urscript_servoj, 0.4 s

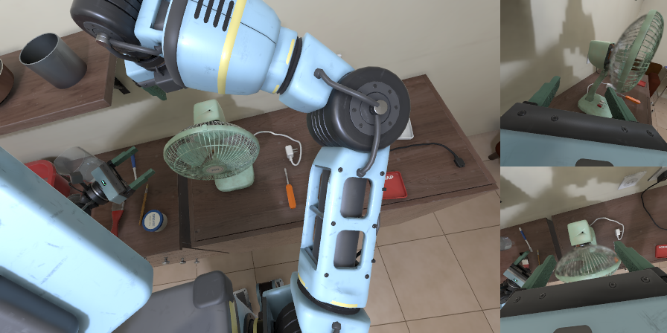R joints 140 31 -82 86 -83 106 63, 536 -171 452, 30 -4 -95, -11 -99 1, 110. L joints 53 35 -31 112 -95 37 -38, 538 69 248, 45 -89 -8, -89 -44 -11, 85. Torso joints 442. Base. Camera 170 -266 786, 42 6 -91, -26 -95 -18
servoj([2.4452, 0.5378, -1.4294, 1.5071, -1.4572, 1.8417, 1.0926]) # right
rq_move(0) # right
servoj([0.9279, 0.6053, -0.5391, 1.9592, -1.6526, 0.6416, -0.6692]) # left
rq_move(58) # left
set_torso([0.442])
set_base([0.000, 0.000, 0.0000])

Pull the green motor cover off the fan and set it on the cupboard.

servoj([2.3112, 0.4850, -1.5484, 1.3577, -1.4910, 1.7022, 0.9780]) # right
servoj([1.0774, 0.3660, -0.6595, 1.5390, -1.4492, 0.8228, -1.1457]) # left
set_torso([0.444])
